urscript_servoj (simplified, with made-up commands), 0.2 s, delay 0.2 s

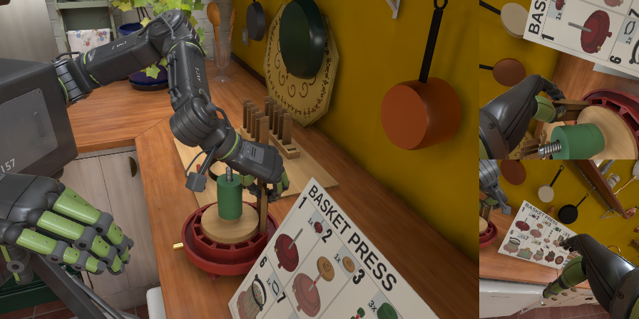R joints 118 76 -88 117 -94 61 -153, 478 -280 1223, 31 11 -94, 89 32 33, 96, tips 15 -12 123, 21 106 124, 4 106 125, -13 107 122, -28 104 102. L joints 115 10 -118 81 73 -81 73, 590 93 1072, 0 40 -92, -99 -13 -5, 7, tips 14 -36 124, 23 -58 125, 7 -58 125, -10 -43 56, -22 -42 51. Torso joints 453. Base. Camera 730 -478 1502, -28 81 -51, 95 32 -1
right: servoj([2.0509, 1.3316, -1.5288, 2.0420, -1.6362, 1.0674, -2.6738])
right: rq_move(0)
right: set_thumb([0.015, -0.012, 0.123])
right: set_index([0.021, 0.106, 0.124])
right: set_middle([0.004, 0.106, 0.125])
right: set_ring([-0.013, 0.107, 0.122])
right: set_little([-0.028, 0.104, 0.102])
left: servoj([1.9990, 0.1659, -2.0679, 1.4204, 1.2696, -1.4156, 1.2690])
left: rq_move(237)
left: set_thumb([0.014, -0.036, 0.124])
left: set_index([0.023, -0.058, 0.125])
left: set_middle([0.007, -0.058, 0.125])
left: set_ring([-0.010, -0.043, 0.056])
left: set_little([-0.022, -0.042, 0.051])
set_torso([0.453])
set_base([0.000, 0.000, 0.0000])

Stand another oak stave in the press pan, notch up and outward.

right: servoj([2.0516, 1.3315, -1.5283, 2.0414, -1.6355, 1.0683, -2.6742])
left: servoj([1.9521, 0.1833, -2.0271, 1.4336, 1.2099, -1.4445, 1.2802])
left: rq_move(255)
left: set_thumb([0.016, -0.054, 0.118])
left: set_index([0.022, -0.049, 0.122])
left: set_middle([0.006, -0.050, 0.121])
left: set_ring([-0.011, -0.042, 0.056])
left: set_little([-0.021, -0.042, 0.051])
set_base([0.000, 0.000, -0.0001])
